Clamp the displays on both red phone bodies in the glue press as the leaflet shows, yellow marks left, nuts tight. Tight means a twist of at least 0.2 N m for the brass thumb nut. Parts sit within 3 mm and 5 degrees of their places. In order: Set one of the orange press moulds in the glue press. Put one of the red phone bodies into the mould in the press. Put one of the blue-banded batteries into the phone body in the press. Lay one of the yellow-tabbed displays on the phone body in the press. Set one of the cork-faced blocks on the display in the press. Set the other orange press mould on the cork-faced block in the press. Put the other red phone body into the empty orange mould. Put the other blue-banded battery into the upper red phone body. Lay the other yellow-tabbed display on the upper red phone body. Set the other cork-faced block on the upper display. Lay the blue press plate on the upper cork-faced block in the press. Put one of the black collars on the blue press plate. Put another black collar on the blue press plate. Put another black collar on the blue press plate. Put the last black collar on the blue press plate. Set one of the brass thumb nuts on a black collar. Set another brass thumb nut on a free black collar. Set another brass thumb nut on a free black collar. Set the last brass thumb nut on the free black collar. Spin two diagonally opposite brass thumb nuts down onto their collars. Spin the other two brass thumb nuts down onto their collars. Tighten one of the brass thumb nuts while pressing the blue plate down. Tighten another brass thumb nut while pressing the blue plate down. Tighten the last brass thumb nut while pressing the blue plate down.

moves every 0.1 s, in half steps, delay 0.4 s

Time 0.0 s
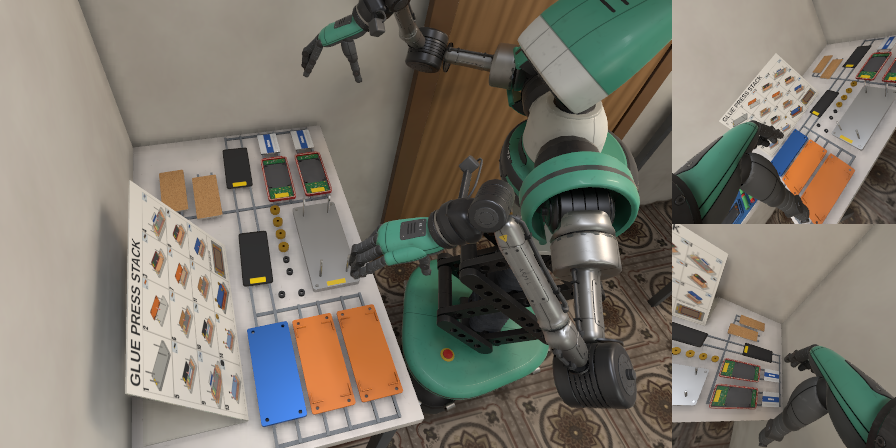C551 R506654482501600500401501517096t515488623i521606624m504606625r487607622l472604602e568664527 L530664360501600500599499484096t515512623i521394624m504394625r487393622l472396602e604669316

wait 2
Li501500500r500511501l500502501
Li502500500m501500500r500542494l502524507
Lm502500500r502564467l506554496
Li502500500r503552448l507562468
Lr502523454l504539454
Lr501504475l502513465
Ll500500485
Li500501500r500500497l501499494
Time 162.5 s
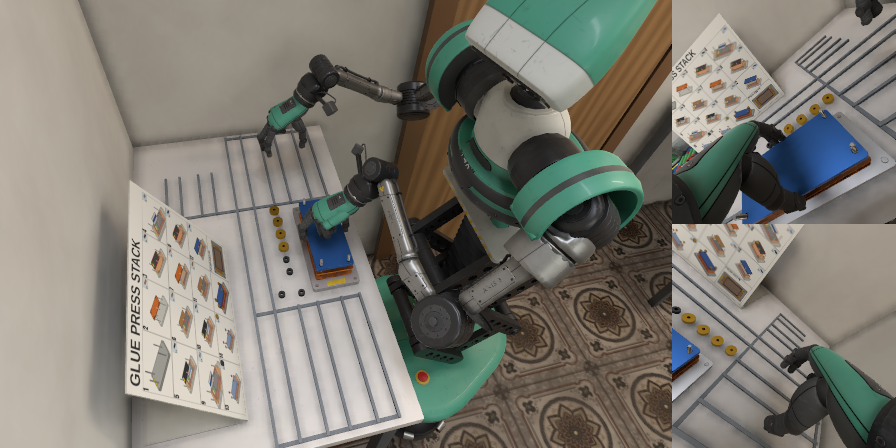C551 R479707479502600500405501469073t515503624i524591626m507591625r490540566l478539559e566699521 L505721422500600499597501523083t515501625i524404626m506404625r490457556l478458550e557691349

L500500500t500503500i500496500m500496500
hold
Lt500503500r500500503l500501501
Lm500499500r500503506l501502505
Lt500501500r500501504l500502504
Lt500501500r500502506l501501506
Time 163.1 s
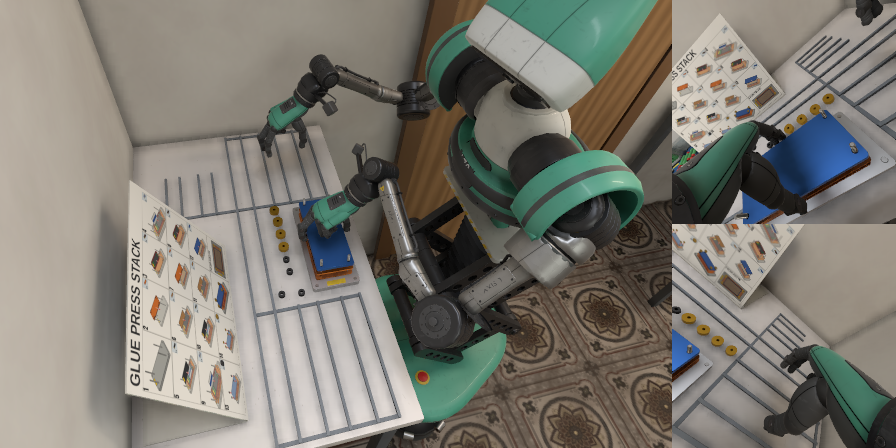C551 R479707479502600500405501469073t515503624i524591626m507591625r490540566l478539559e566699521 L505721422500600499597501524092t515506624i524398626m506399625r490457556l478458550e557691349

Lr500501505
Lr500502503l501500504
Lr500500502l500500502
L500496500r500500501
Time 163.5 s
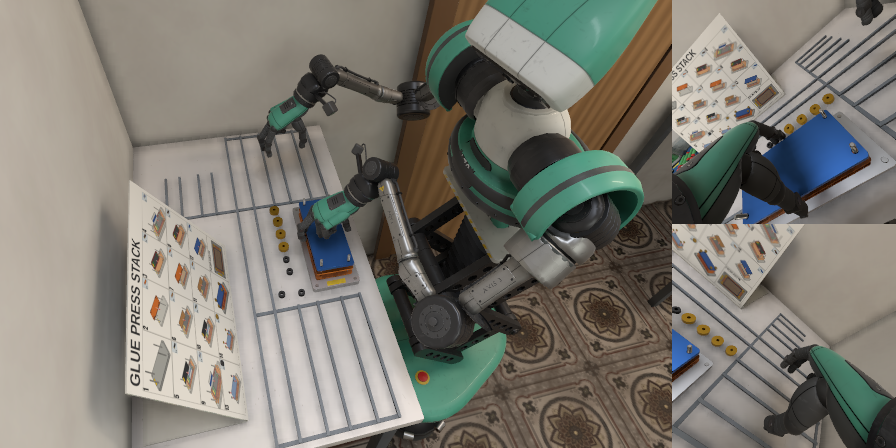C551 R479707479502600500405501469073t515503624i524591626m507591625r490540566l478539559e566699521 L505721422500600499597501524095t515508624i524398625m506398625r490459561l478460554e557691349

L500486500
L500472500
L500456500
L500446500e481480504
L500450500
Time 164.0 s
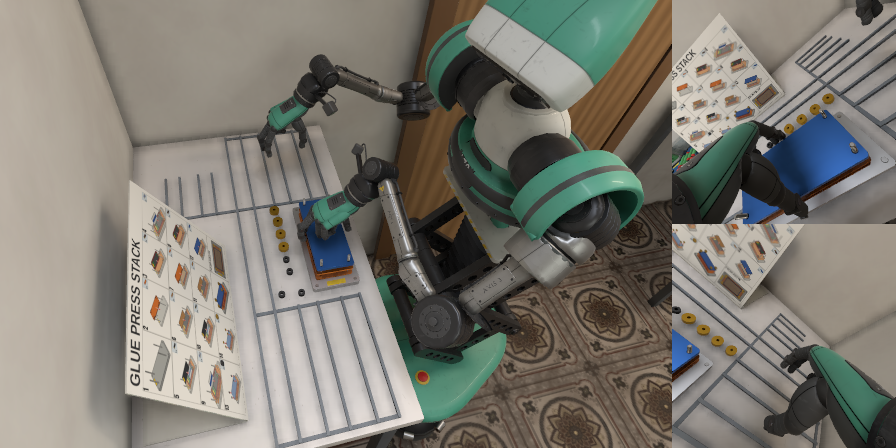C551 R479707479502600500405501469073t515503624i524591626m507591625r490540566l478539559e566699521 L505721422500600499597501524096t515509624i524398625m506398625r490460565l479460559e557691349

L502466500
L502484500
L500494500
hold
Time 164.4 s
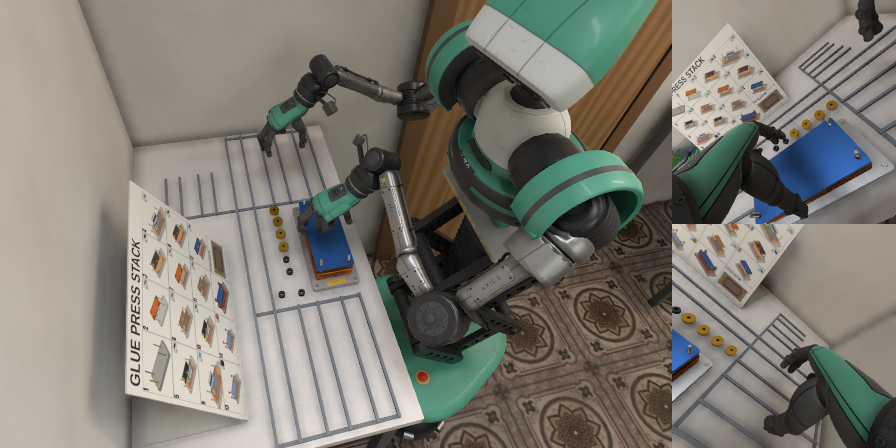C551 R479707479502600500405501469073t515503624i524591626m507591625r490540566l478539559e566699521 L505713422500600499597501524096t515509624i524398625m506398625r490460566l478460559e554689350

hold
hold
Li499499500m499506500
Lt500501499i496498499m498528494
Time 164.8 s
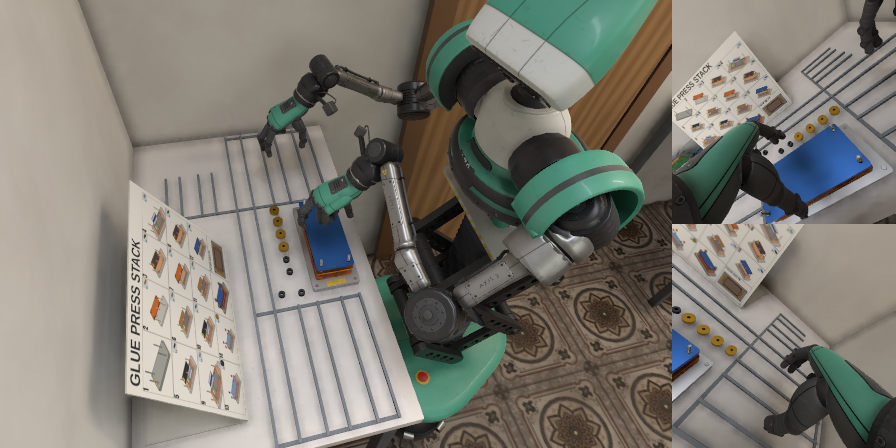C551 R479707479502600500405501469073t515503624i524591626m507591625r490540566l478539559e566699521 L505708422500600499597501523096t515509624i524398625m506398625r490460566l478460559e553687350

Lt500503499i493497498m499552473
Li493496498m500549456
Lm503528461
Lt500501500m502509478
hold
Lm500501494
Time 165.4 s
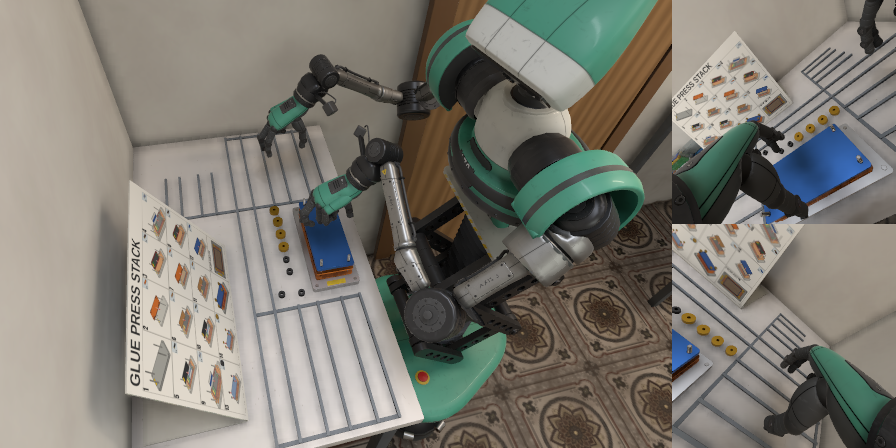C551 R479707479502600500405501469073t515503624i524591626m507591625r490540566l478539559e566699521 L505708422500600499597501524082t515509624i520398625m503428618r490460566l478460559e553687350

L500498498500502500500t500499501i499502501
L493500493500510500500t500493501i499507501
L483500484500520500500t500488501i500512501
L469502471500536500500t500486501i500513498
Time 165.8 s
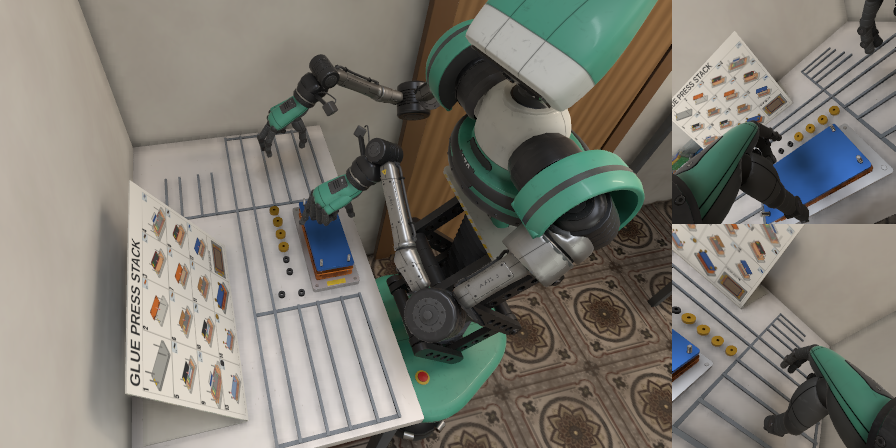C551 R479707479502600500405501469073t515503624i524591626m507591625r490540566l478539559e566699521 L505708422500600499597501524071t515512623i515396624m506456580r490460566l478460559e553687350

L459502459502552500500i500511492
L450502451502562500500i500512485
L447502447502566500500t500499498i501511485
L447504447502568500500t501495494i502510490
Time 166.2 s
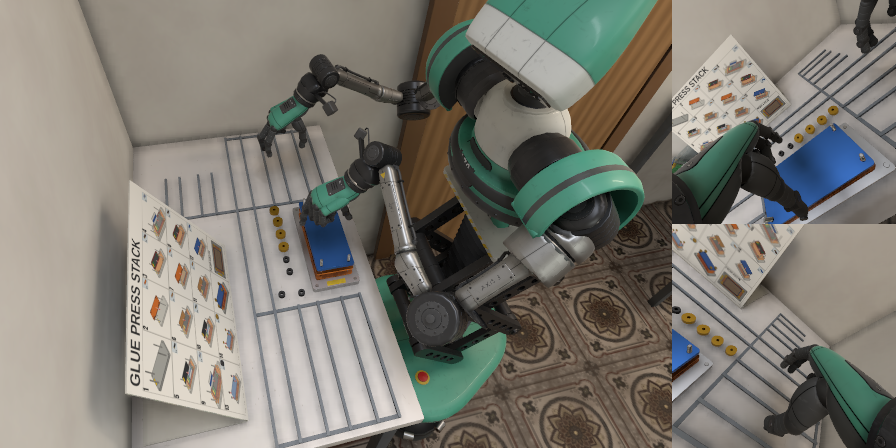C551 R479707479502600500405501469073t515503624i524591626m507591625r490540566l478539559e566699521 L503708420500600499599501516062t515507624i515403626m506457574r490460566l478460559e553687347

L447504449504568503500t501490486i502510496
L455514459504554503500t500489483i501509499
L467528469504536503500t500490487i500505500e507488483
L483544482502520500500t501491494i501505500e507500493
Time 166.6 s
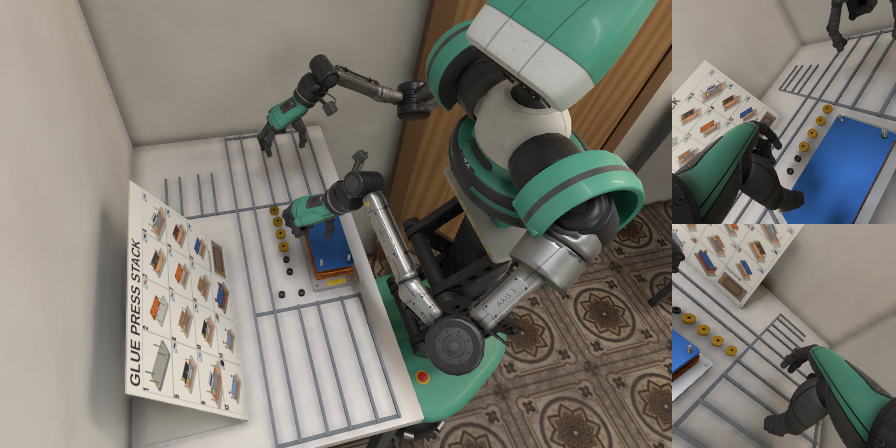C551 R479707479502600500405501469073t515503624i524591626m507591625r490540566l478539559e566699521 L494709411500600499597500474043t515496625i515421612m506457574r490460566l478460559e558681332

L493554495t501490498e510512500
L500562500i500501499
L502562500t500497499i500505498m500500498r500500499l500500499
L502554500t500502500i500501500m500499500r500500501l500500501
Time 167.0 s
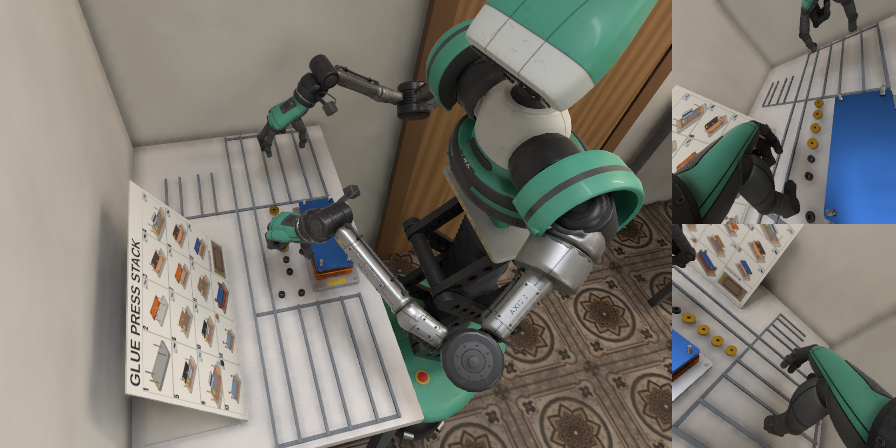C551 R479707479502600500405501469073t515503624i524591626m507591625r490540566l478539559e566699521 L485712403499600501581501441026t516485610i517431608m506457574r490460566l478460559e561677325

L502542500t501498500m500500501
L500524500t501497500m500500501r500500501
hold
L500500500t500495498i501506498m500500498r500500498l501500498
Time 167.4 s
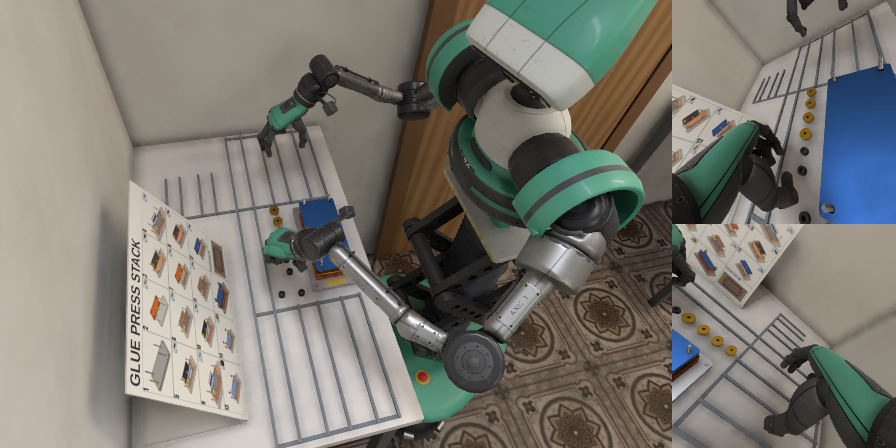C551 R479707479502600500405501469073t515503624i524591626m507591625r490540566l478539559e566699521 L484723402500600502577501436014t517475607i518434607m506457574r490460566l478460559e563680326

Lt500499500i499500500m500499500r500500499l501500500
L500500500m500500501
L500510500i499497501m500500501r500500501
L500522500
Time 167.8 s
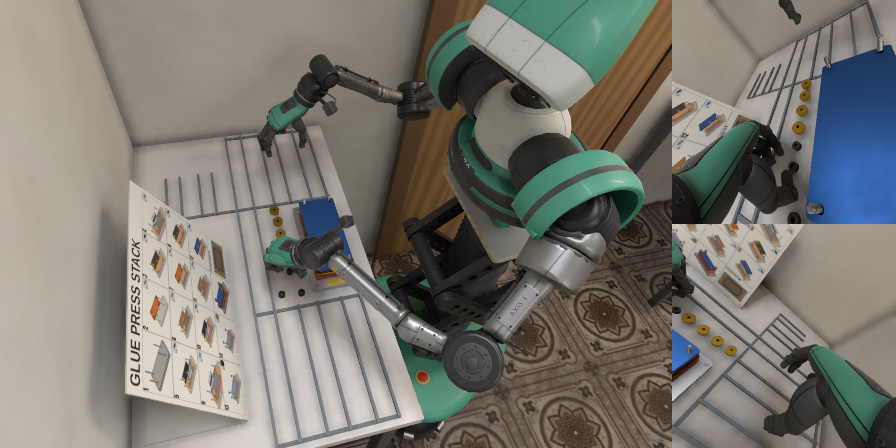C551 R479707479502600500405501469073t515503624i524591626m507591625r490540566l478539559e566699521 L484731402499600502577501436012t517473606i518435608m506457574r490460567l478461560e564682327

L502526500
L502524500
L502520500
L500516500
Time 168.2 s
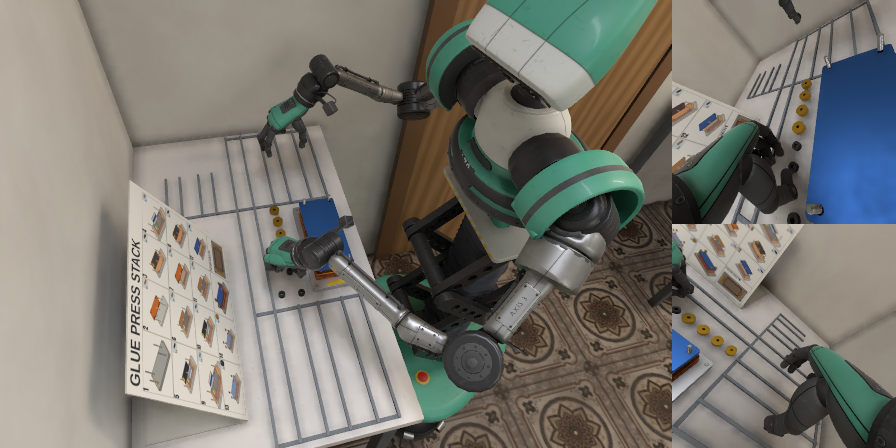C551 R479707479502600500405501469073t515503624i524591626m507591625r490540566l478539559e566699521 L484731402499600502577502436010t518471606i518436608m506456574r490460566l479461560e564683327

L500508500
hold
hold
Lt500496500i500504500
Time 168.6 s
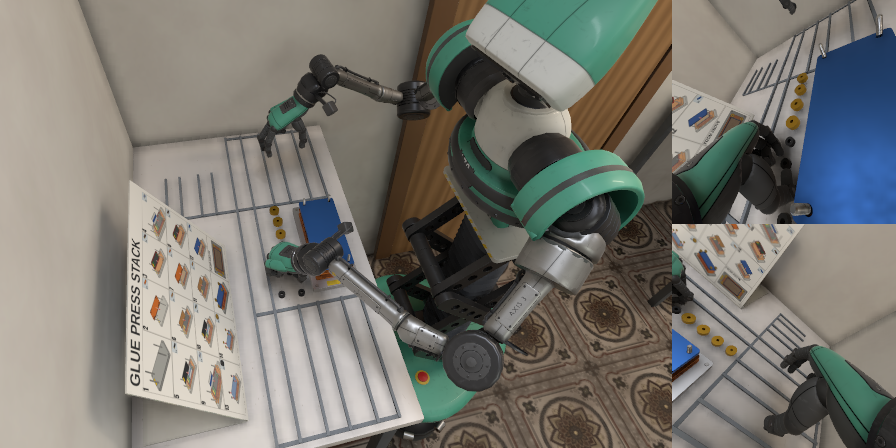C551 R479707479502600500405501469073t515503624i524591626m507591625r490540566l478539559e566699521 L484737402499600502577502436011t518471606i517435608m506456574r490460566l479461560e565684328

Lt500495500i501505500
hold
Li501505500
Lt500502500i500501500
Lt500500499i500503499m500500499r500500499l500500499
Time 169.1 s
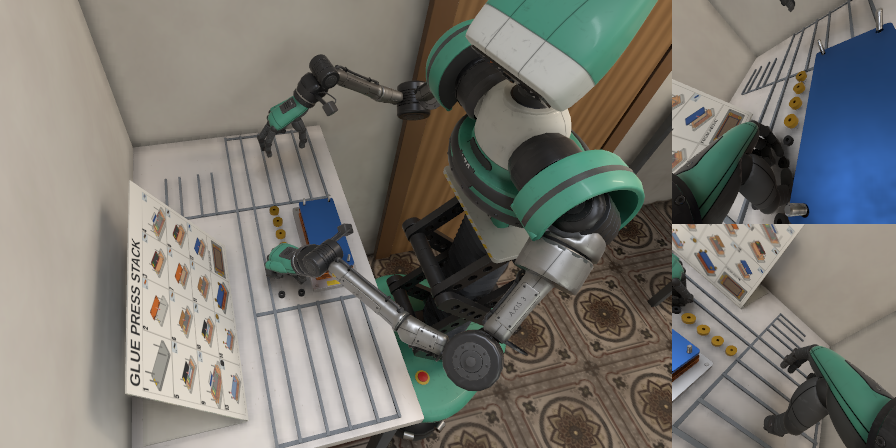C551 R479707479502600500405501469073t515503624i524591626m507591625r490540566l478539559e566699521 L484738402499600502577502436010t517471606i518436608m506456574r490460566l479461560e565685329

Lt501496497i501504497m500500497r500500497l500500497
Lt501494497i501505497
L500500500m500500497r500500497
Lt501494498i501506498m500500497r500500497l501500498
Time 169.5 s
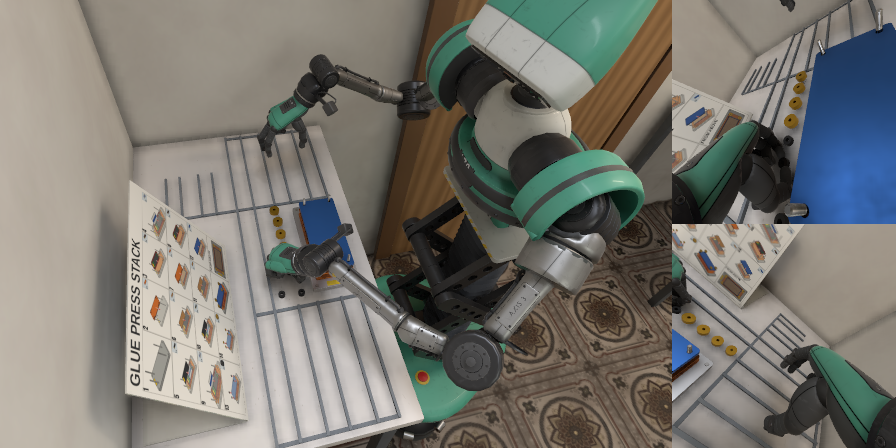C551 R479707479502600500405501469073t515503624i524591626m507591625r490540566l478539559e566699521 L484738402499600502577502436005t517468606i518440608m506457574r490460566l479461560e565685329

Li501507498m500500497r500500497l501500498
Lt500494498m500500497r500500497l501500498
Lm500500497r500500497l500500498
L500494500
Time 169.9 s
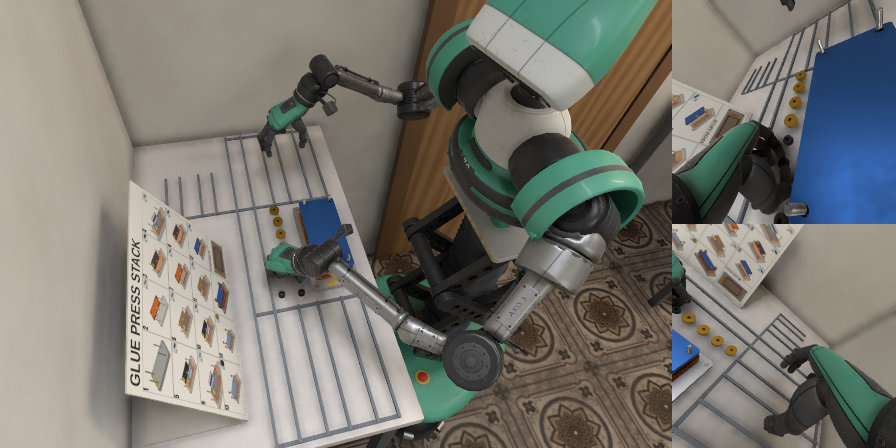C551 R479707479502600500405501469073t515503624i524591626m507591625r490540566l478539559e566699521 L484738402499600502577501436003t518467605i519441607m506457571r490460563l479460557e565685329

L500478500m500500497r500499497l500500498
L500458500
L500442500
L502430500t501494497i501507496m500499498r499499499l500499499
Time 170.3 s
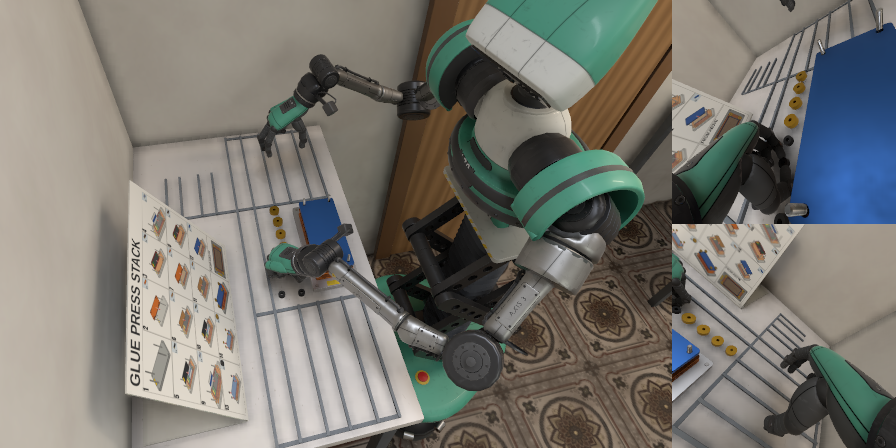C551 R479707479502600500405501469073t515503624i524591626m507591625r490540566l478539559e566699521 L484738402499600502577502436003t518467606i519441608m506456567r491460560l479460555e565685329

L504418499
L517416497500500500500
L541422490r500498499l500499499e511470467
L564444484e529476457
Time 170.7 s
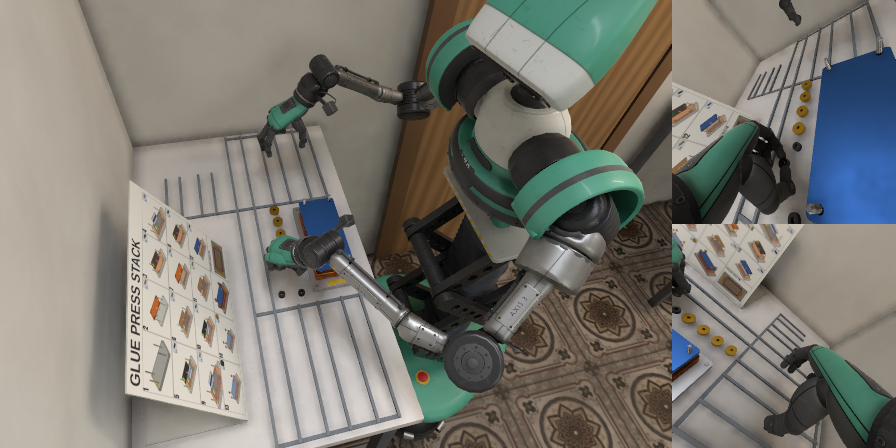C551 R479707479502600500405501469073t515503624i524591626m507591625r490540566l478539559e566699521 L484729402499600502577502437003t517467606i519441608m506456564r491460557l479460553e564682327

L577476483e545488456
L571508483
L543526490
L517530497
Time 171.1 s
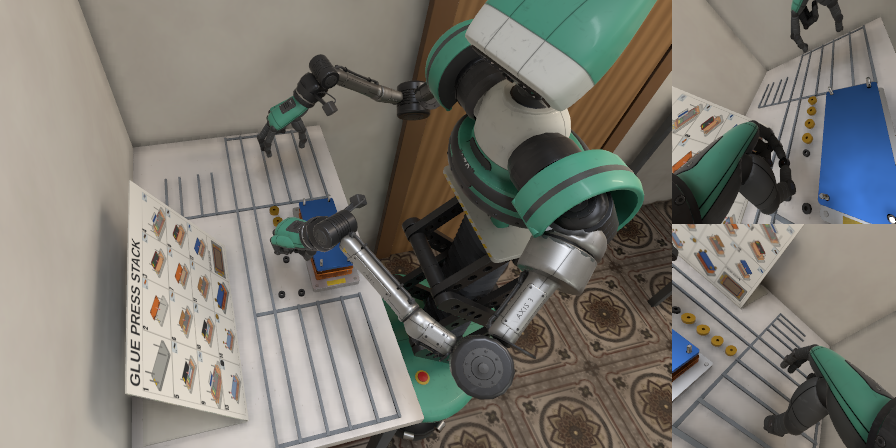C551 R478707479502600500405501469073t515503624i524591626m507591625r490540566l478539559e566699521 L490712400498600501577502437003t518467606i519441608m506455563r490458556l478459552e564677323

L504518501
hold
hold
hold
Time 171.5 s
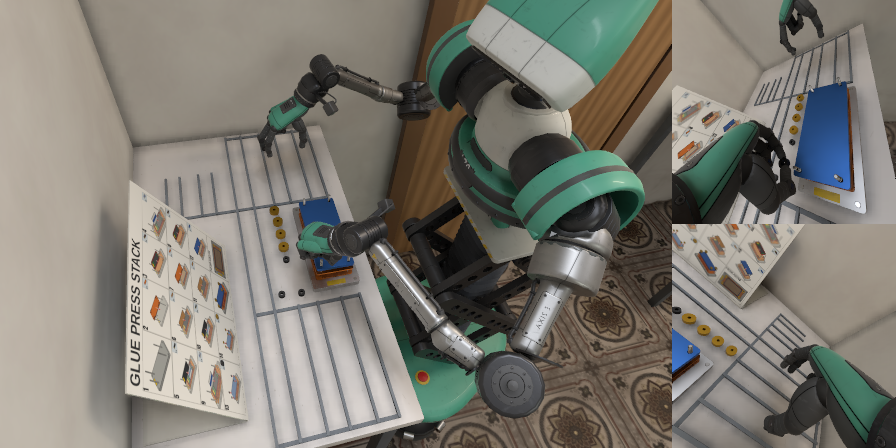C551 R479707479501600500405501469073t515503624i524591626m507591625r490540566l478539559e566699521 L502713398498600502577502437003t518467606i519441608m506455563r490457556l478459551e573676316

L500502500
L500508500
L500510500
L500510500
L500510500
L500512500
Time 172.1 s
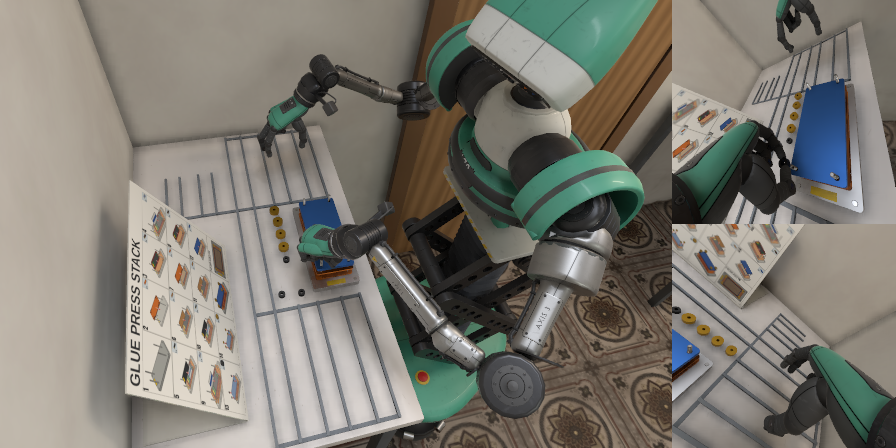C551 R479707479502600500405501469073t515503624i524591626m507591625r490540566l478539559e566699521 L502715398499600502577502437003t518467606i519441608m506455563r490457556l478459551e574677316

L500512500
L500510500
L500510500
L500510500
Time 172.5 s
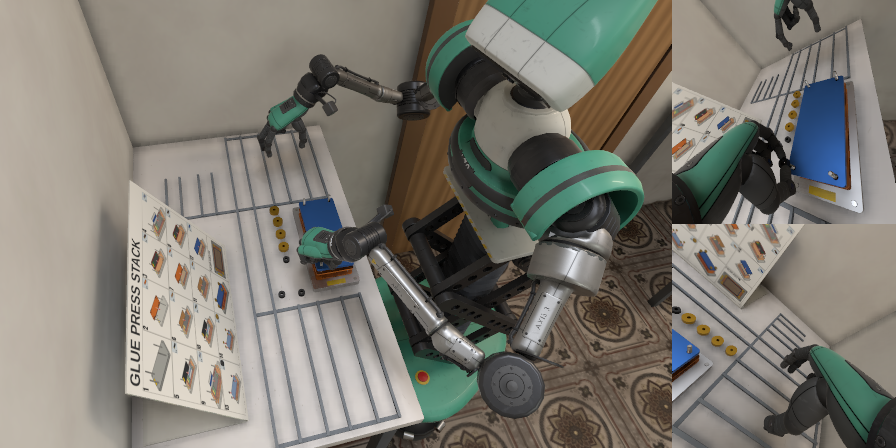C551 R479707479502600500405501469073t515503624i524591626m507591625r490540566l478539559e566699521 L502717398499600502577502436003t518467606i519441608m506455563r490457556l478459551e574677316

L500510500
L500510500
L500510500
L500510500
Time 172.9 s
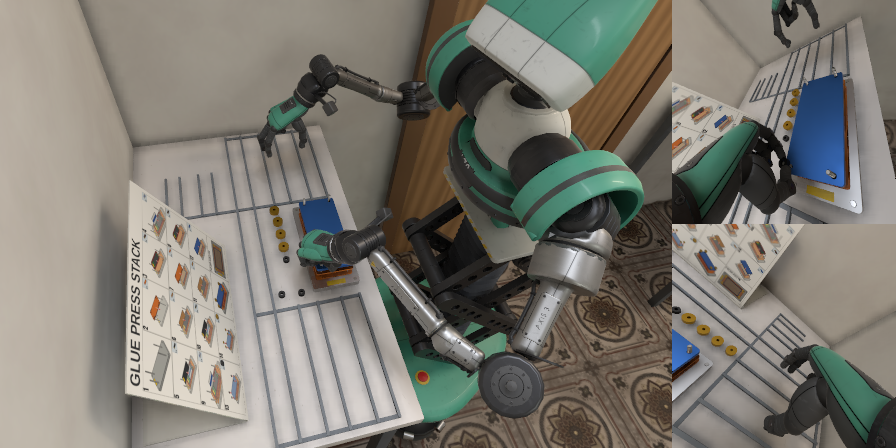C551 R479707479502600500405501469073t515503624i524591626m507591625r490540566l478539559e566699521 L502720398499600502577502437003t518467606i519441608m506455563r490457556l478459551e575678316

hold
hold
Lt501495498i501506497
Lt500498499i500502499
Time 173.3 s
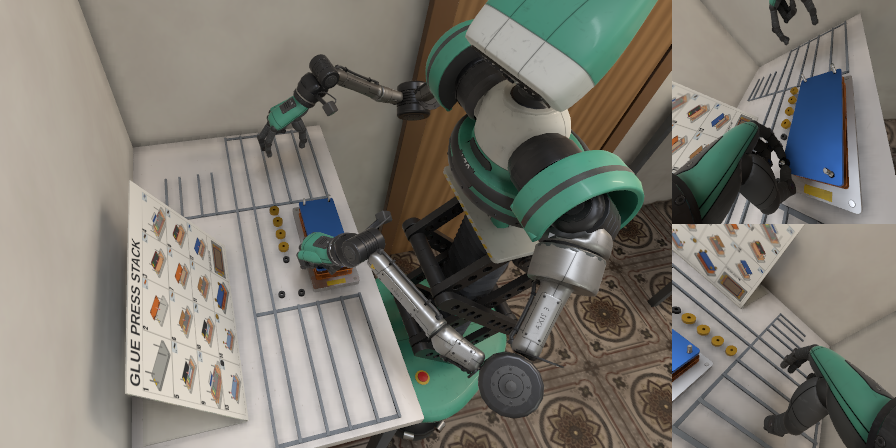C551 R479707479502600500405501469073t515503624i524591626m507591625r490540566l478539559e566699521 L502722398499600502577502437003t518467606i519441608m506455563r490457556l478459551e575679316

Lt500501500i500499500
hold
Lt500502501i500498500
Lt500503500i500498500
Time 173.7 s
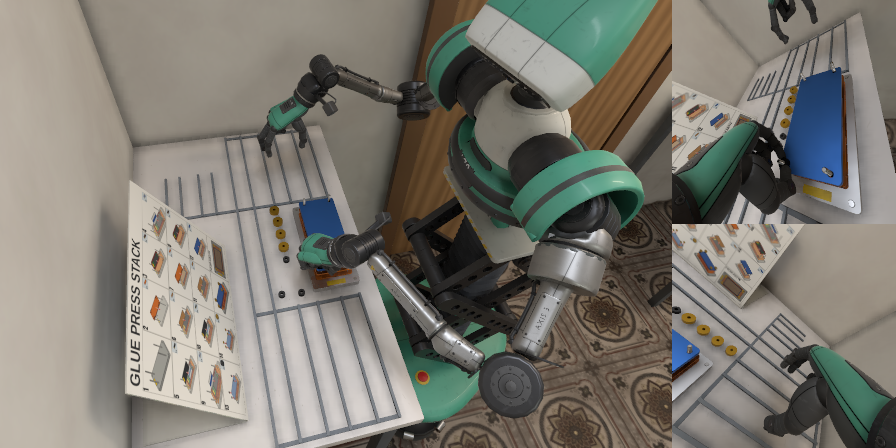C551 R479707479502600500405501469073t515503624i524591626m507591625r490540566l478539559e566699521 L502723398499600502577502437003t518467606i519441608m506455563r490457556l478459551e575679316

Lt500504500i500497500
Lt500502500i500497500m500500501r500500501l500500501
Lm500501505r500500503
Li499499500m500502507r500501503l501502505
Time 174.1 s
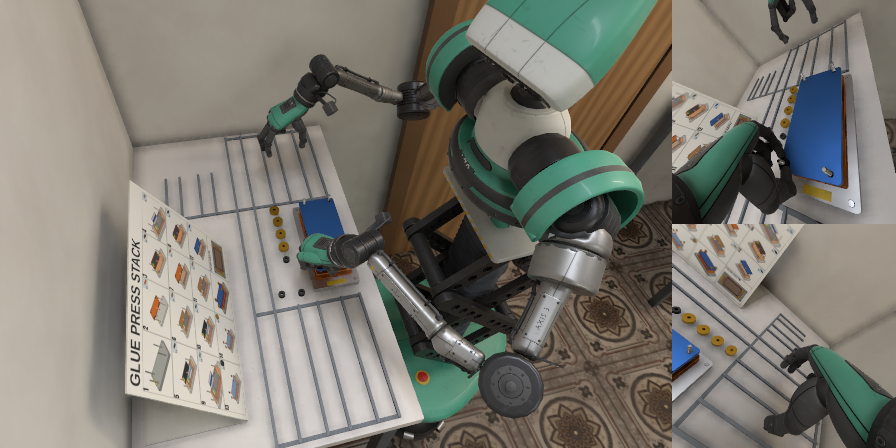C551 R479707479502600500405501469073t515503624i524591626m507591625r490540566l478539559e566699521 L502723398499600502577502437006t518468607i519439608m506455563r490457556l478459551e575679316

Lt499499500m500501507r500502507l500501503
Lm500500506r500501504l501503504
Lm500499504r500500504l501502503
Lt500501500i500499500m500500502r500500502
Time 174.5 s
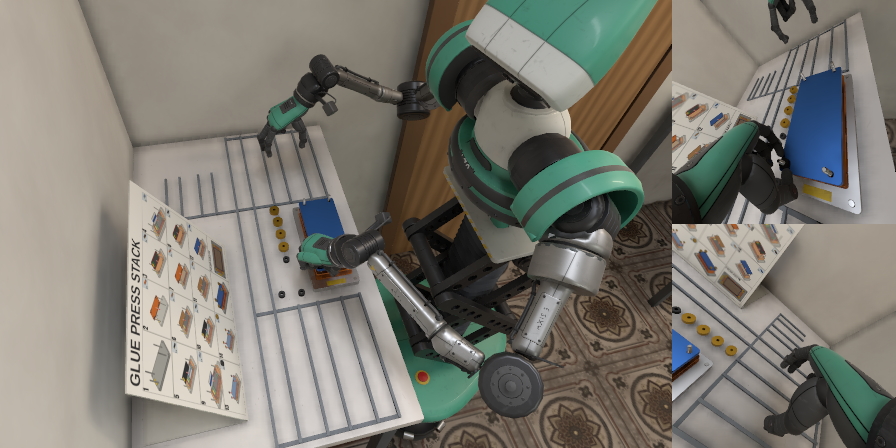C551 R479707479502600500405501469073t515503624i524591626m507591625r490540566l478539559e566699521 L502723398499600502577502437010t518471607i519436608m506456564r490457557l478458552e575679316

L500486500m500500502r500500502l500500502
L500466500r500500502
L489444506502498500500r500500502
L472432517502496498500r500501501l500499501
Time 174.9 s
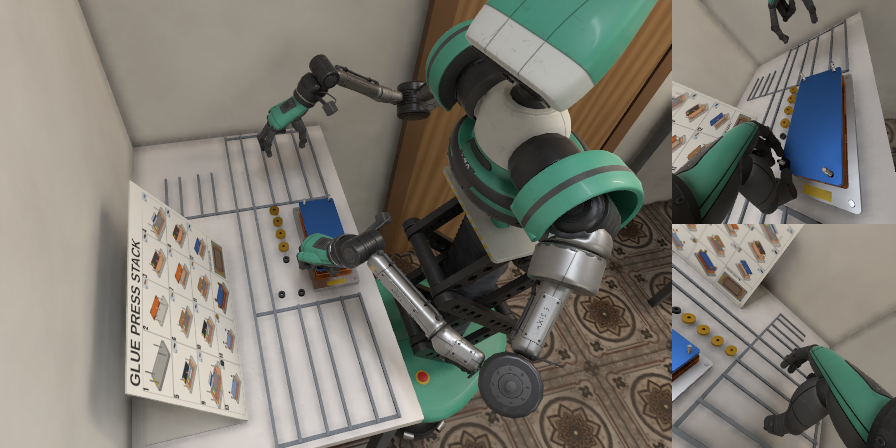C551 R479707479502600500405501469073t515503624i524591626m507591625r490540566l478539559e566699521 L502723398499600502577502437009t517471607i518436608m506457573r490459563l479462557e575679316

L444450534505494495500
L423482548507492493500
L421522550509488494500
L435554540509486496500
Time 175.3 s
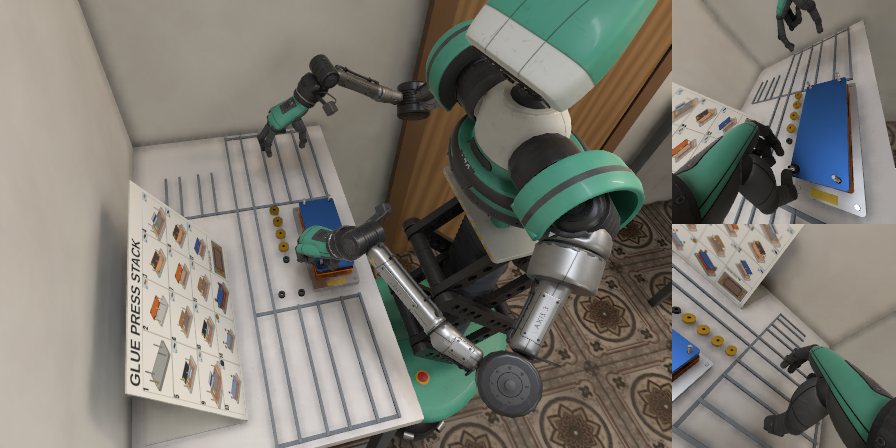C551 R479707479502600500405501469073t515503624i524591626m507591625r490540566l478539559e566699521 L500714399499600502578503437010t517471607i518435608m506457574r490459566l479462559e573678316

L460576525509488496500e489524535
L484582509507492497500
L496570501
L500554500
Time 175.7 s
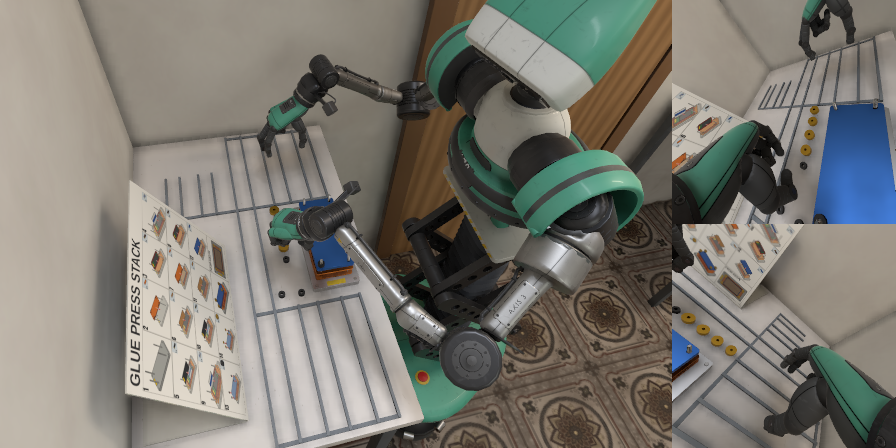C551 R478707479502600500405501469073t515503624i524591626m507591625r490540566l478539559e566699521 L485713408504600508582502443011t517471607i518435608m506457574r490460566l479461559e561678327

L500530500
hold
hold
L500500498500498500500
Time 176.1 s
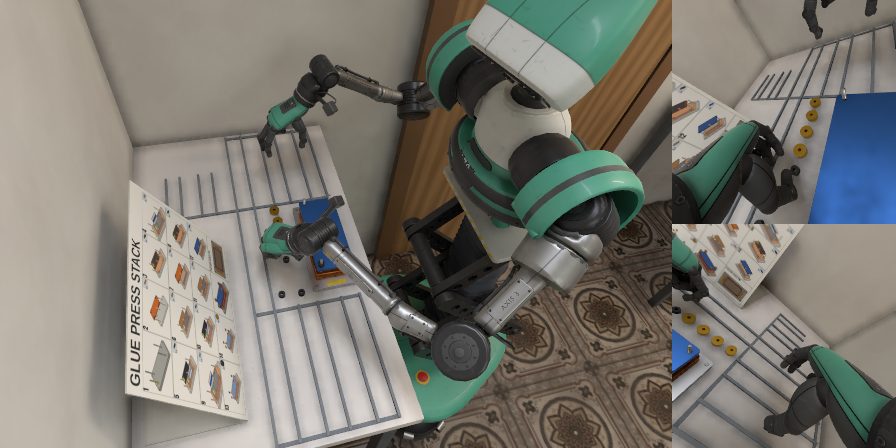C551 R479707479502600500405501469073t515503624i524591626m507591625r490540566l478539559e566699521 L482729411505599512585502447011t517471607i518435608m506457574r490460566l479461559e560683332

hold
hold
L500510500
L502524500
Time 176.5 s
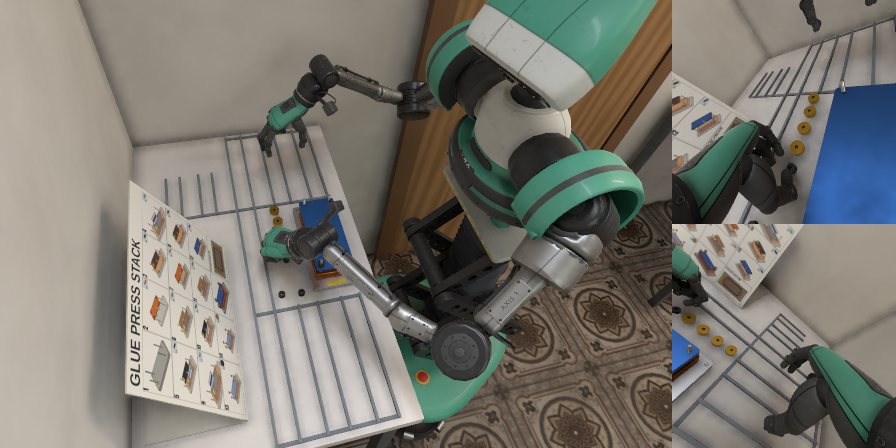C551 R479707479502600500405501469073t515503624i524591626m507591625r490540566l478539559e566699521 L482731411505599512585502447011t517471607i518435608m506457574r490460566l479461559e561685333

L502528500
L502524500
L500518500
L500514500
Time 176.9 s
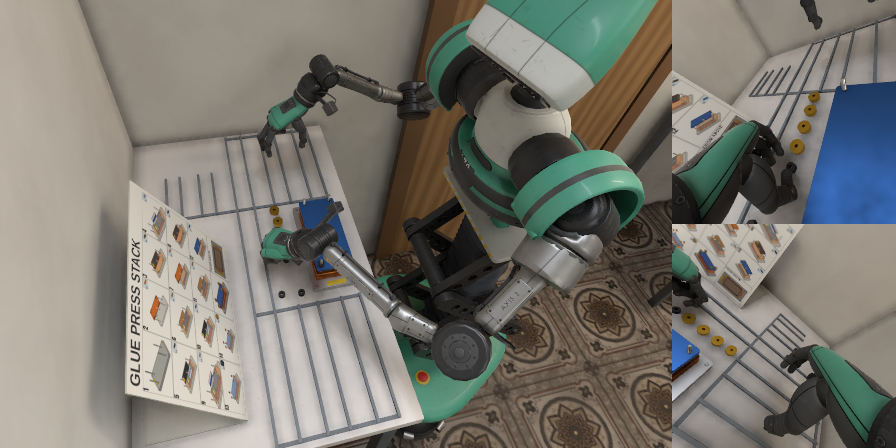C551 R479707479502600500405501469073t515503624i524591626m507591625r490540566l478539559e566699521 L482733410505599512585502448011t517471607i518435608m506457574r490460566l479461559e561685333

hold
hold
Lt500497500i500503500
Lt500495500i500505500
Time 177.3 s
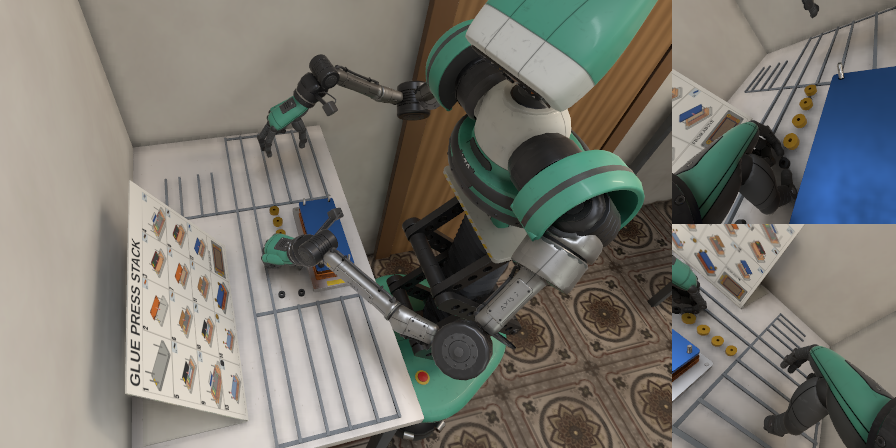C551 R479707479502600500405501469073t515503624i524591626m507591625r490540566l478539559e566699521 L482738410505599512585502448011t517471607i518435608m506457574r490460566l479461559e562687334

Li500505500
L500502500i501506499
Lt500501500i500501499
Lt501500499i501503498m500500499
Lt501497498i501505497m500500497r500500497l501500497
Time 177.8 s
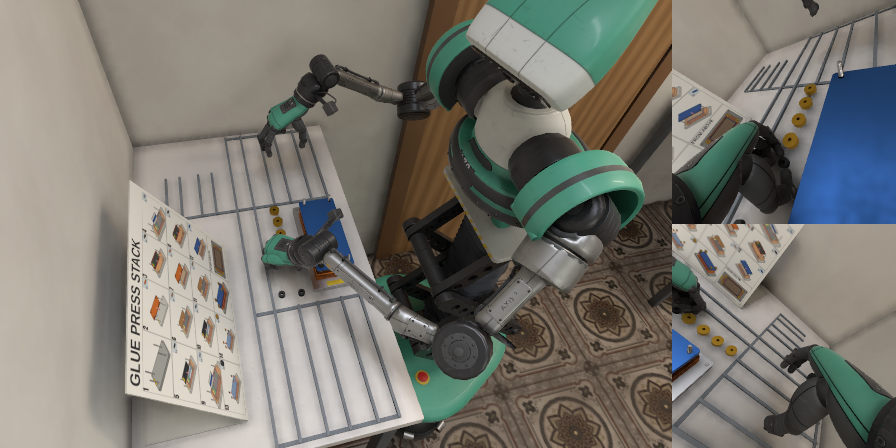C551 R479707479502600500405501469073t515503624i524591626m507591625r490540566l478539559e566699521 L482738410505599512585502448008t517470606i518437608m506457574r490460566l479461559e562687334

Lt501495498i501506497
Lm500500497r500500497
Lt500494498i501507497m500500497r500500497l501500498
Lt500495498i501506498m500500497r500500497l500500498
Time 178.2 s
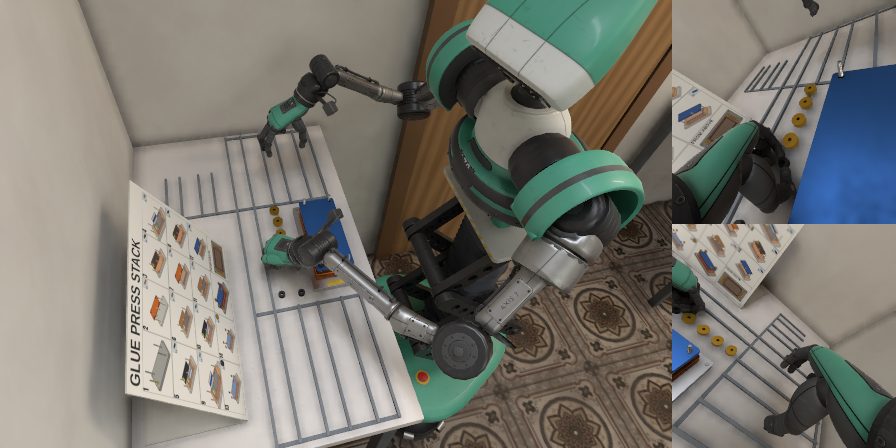C551 R479707479502600500405501469073t515503624i524591626m507591625r490540566l478539559e566699521 L482738411505599512585502448005t517468606i518440608m506457574r490460566l479461559e562687334

Lm500500497l500500498
Lt500496498m500500497r500500497l500500498
L500498500m500500497l500499498
L500482500
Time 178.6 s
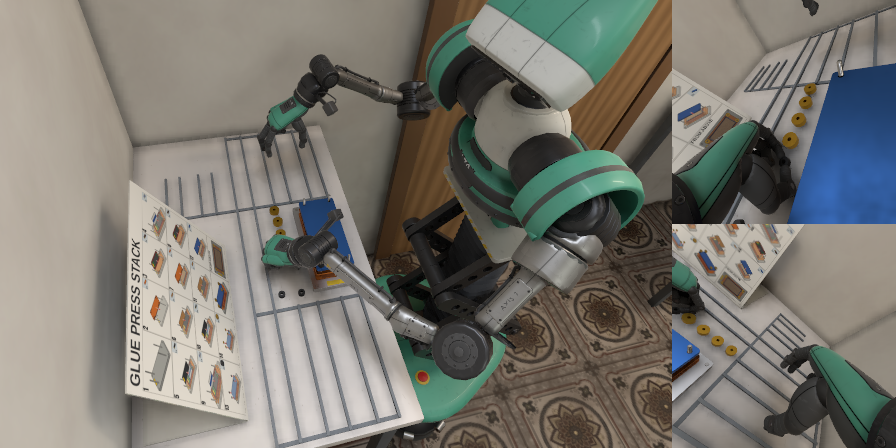C551 R479707479502600500405501469073t515503624i524591626m507591625r490540566l478539559e566699521 L482738410505599512585502448003t518467605i518441607m506457571r490460563l479461556e562687334

L500460500m500500497r499499498l500499498
L500438500
L502424498
L507412497m500499499r500499499l500499499
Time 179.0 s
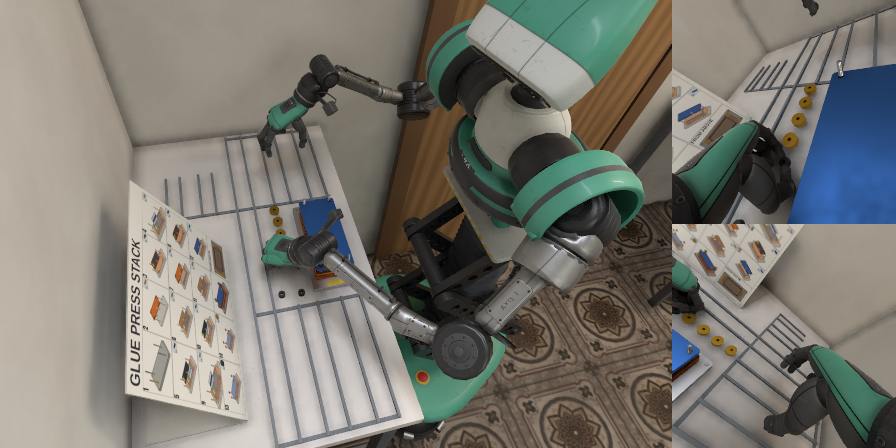C551 R479707479502600500405501469073t515503624i524591626m507591625r490540566l478539559e566699521 L482738410505599512585502448003t518466606i518441608m506457566r491460559l479460553e562687334

L517406495e490466478
L551424490
L581450481t500495498i502507497m500499499r500498499
L603476475
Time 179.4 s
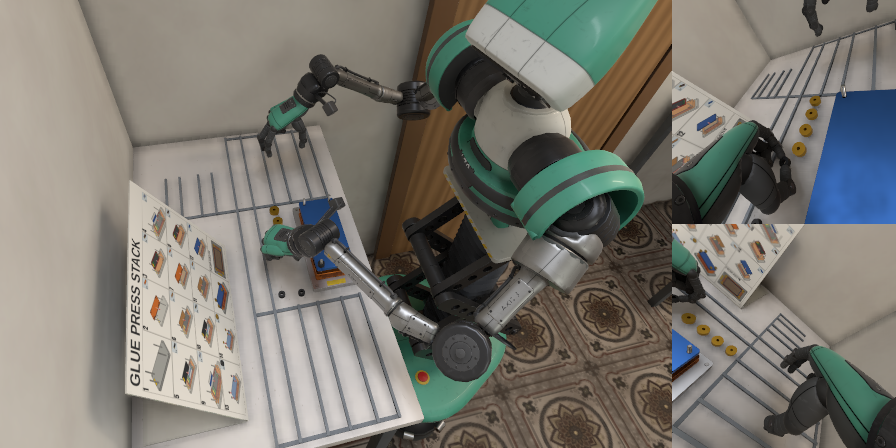C551 R479707479502600500405501469073t515503624i524591626m507591625r490540566l478539559e566699521 L482727410505599512585502448003t518466606i518441608m506457564r490459557l479459552e561684332

L609492473500502498500
L607504474
L596512476
L566524485
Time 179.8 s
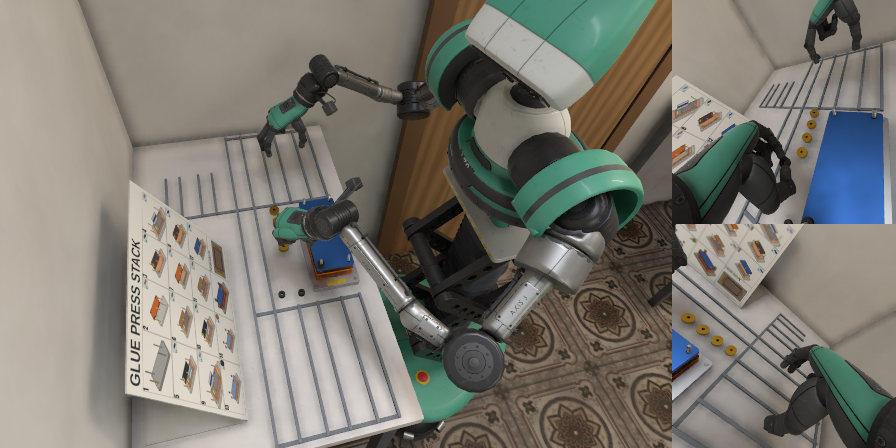C551 R478707479502600500405501469073t515503624i524591626m507591625r490540566l478539559e566699521 L491711408504599512585502448003t518466606i518441608m506456563r490458556l478459551e564679325

L532532494
L510524500
hold
hold
